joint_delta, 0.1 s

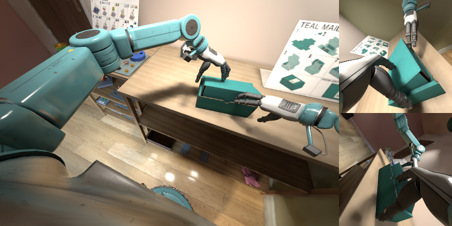R joints 79 62 -73 111 104 -29 -50, 553 -146 882, 41 31 -86, 17 90 41, 96, tips 15 -12 123, 21 106 124, 5 106 125. L joints 102 23 -85 68 109 -54 -32, 639 27 911, 4 -12 -99, -34 93 -13, 96, tips 15 12 123, 21 -97 126, 4 -106 125. Torso joints 187. Base. Camera 188 29 1230, 53 24 -81, 40 -92 0

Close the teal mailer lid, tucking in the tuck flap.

R501507501505499505514499t500501500i500501500m498504500 L500499494501497494502499t500500500i503507501m500500500 B500500500
